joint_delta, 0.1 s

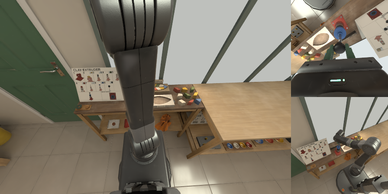R joints -20 12 99 -8 63 52, 452 48 300, 14 -8 -99, 47 88 0, 36. Torso joints 478. Base. Camera -92 -3 717, 66 -3 -75, -4 -100 0

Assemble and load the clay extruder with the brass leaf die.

R490500502503500509488 B500500500
